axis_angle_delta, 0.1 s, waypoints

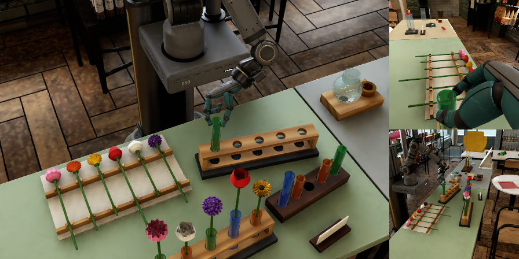R 459 -74 182, 59 -35 -73, -50 -87 1, 10, tips 13 23 105, 13 56 105, 6 37 55. Base. Camera 1194 -455 1102, -60 26 -75, 40 92 0

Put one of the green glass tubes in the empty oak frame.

position: 0.0 0.0 0.0; rotation: 0.43 -0.73 0.53 1.0; gripper: 0.0; thumb: 0.1 0.7 -0.2; index: 0.1 -0.7 -0.2; middle: 0.0 0.0 0.0
base: 0.0 0.1 0.0
